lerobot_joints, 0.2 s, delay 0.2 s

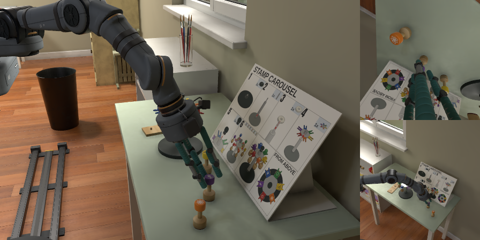R joints 4 45 72 56 13 37 34, 658 -420 71, 40 -14 -91, -86 30 -42, 40. Torso joints 822. Camera 406 -1123 570, 23 88 -42, 97 -25 -1
{"j1.pos": 3.9, "j2.pos": 44.7, "j3.pos": 72.1, "j4.pos": 56.0, "j5.pos": 13.1, "j6.pos": 36.9, "j7.pos": 34.1, "grip.pos": 31, "t1.pos": 822.2}

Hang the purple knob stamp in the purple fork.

{"j1.pos": 3.8, "j2.pos": 44.5, "j3.pos": 72.0, "j4.pos": 56.0, "j5.pos": 12.2, "j6.pos": 36.6, "j7.pos": 35.0, "grip.pos": 16, "t1.pos": 822.2}
